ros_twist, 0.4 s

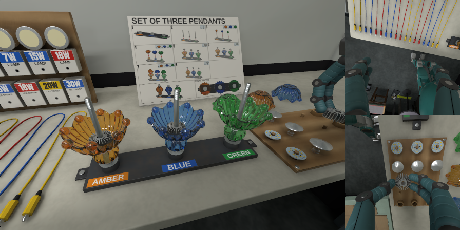R 321 -407 102, 0 0 -100, 100 -7 0, 27, tips 0 -22 145, 12 22 146, -12 21 147. L 335 372 292, 0 0 -100, 7 -100 0, 126, tips 0 75 145, 12 -74 147, -12 -74 147. Base. Head -18 32. Camera 192 -27 243, 80 -26 -53, -31 -95 0

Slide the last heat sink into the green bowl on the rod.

right_twist: {linear: {x: 0.062, y: 0.189, z: 0.099}, angular: {x: -0.02, y: 0.01, z: 0.04}}
right_gripper: {position: 0.012}
right_thumb: {thumb_x: 0.000, thumb_y: 0.000, thumb_z: 0.000}
right_index: {index_x: 0.000, index_y: 0.000, index_z: 0.000}
right_middle: {middle_x: 0.000, middle_y: 0.000, middle_z: 0.000}
left_twist: {linear: {x: 0.000, y: 0.000, z: 0.000}, angular: {x: 0.00, y: 0.00, z: 0.00}}
left_gripper: {position: 0.126}
left_thumb: {thumb_x: 0.000, thumb_y: 0.000, thumb_z: 0.000}
left_index: {index_x: 0.000, index_y: 0.000, index_z: 0.000}
left_middle: {middle_x: 0.000, middle_y: 0.000, middle_z: 0.000}
cmd_vel: {linear: {x: 0.000, y: 0.000}, angular: {z: 0.000}}
head: {pan: 0.00, tilt: 0.00}
